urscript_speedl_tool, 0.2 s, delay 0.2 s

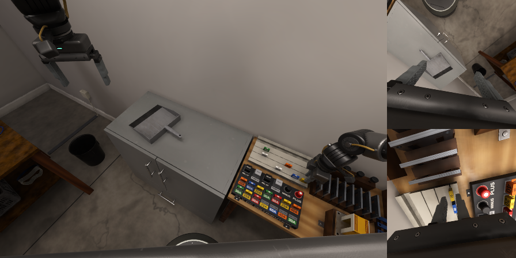R 521 738 296, 0 100 -1, -51 -1 -86, 21. L -314 298 411, 0 100 0, -100 0 -5, 110. Base. Camera 806, 0 79 62, 100 0 0

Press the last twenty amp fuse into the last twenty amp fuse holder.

speedl(in_tool([0.000, 0.000, 0.000, 0.00, 0.00, 0.00]), a=5) # right
rq_move(207) # right
speedl(in_tool([0.000, 0.000, 0.000, 0.00, 0.00, 0.00]), a=5) # left
rq_move(0) # left
set_base([0.000, 0.000, 0.00])
